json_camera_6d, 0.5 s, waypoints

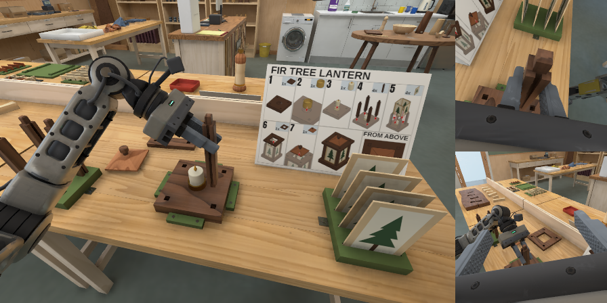R 111 -151 160, -70 -36 61, 68 -60 42, 110. L -29 -18 404, 81 52 27, -14 63 -77, 21. Base. Camera 438, 0 -77 -64
{"right": {"position": [0.111, -0.151, 0.160], "rotation": [-0.213, -0.714, -0.667, 0.679, -0.599, 0.424], "gripper": 0.110}, "left": {"position": [-0.029, -0.018, 0.404], "rotation": [0.568, -0.583, -0.581, -0.142, 0.626, -0.767], "gripper": 0.021}, "base": [0.000, 0.000, 0.000]}

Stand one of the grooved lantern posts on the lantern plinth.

{"right": {"position": [0.111, -0.151, 0.159], "rotation": [-0.212, -0.714, -0.668, 0.679, -0.599, 0.424], "gripper": 0.110}, "left": {"position": [-0.017, -0.021, 0.423], "rotation": [0.563, -0.559, -0.608, -0.198, 0.623, -0.757], "gripper": 0.011}, "base": [0.000, 0.000, 0.000]}
